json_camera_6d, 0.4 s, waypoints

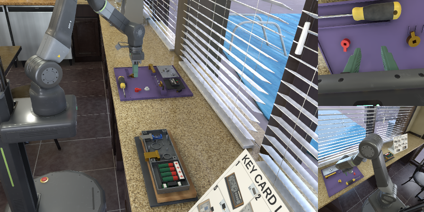R -127 -176 1446, -5 86 51, -23 -50 83, 40. Base. Camera 1544, 5 -86 -51
{"arm": {"position": [-0.127, -0.176, 1.446], "rotation": [-0.973, 0.072, -0.220, -0.226, -0.504, 0.834], "gripper": 0.040}, "base": [0.000, 0.000, 0.000]}

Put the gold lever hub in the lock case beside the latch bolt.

{"arm": {"position": [-0.146, -0.217, 1.544], "rotation": [-0.868, 0.217, -0.446, -0.494, -0.465, 0.735], "gripper": 0.040}, "base": [0.000, 0.000, 0.000]}
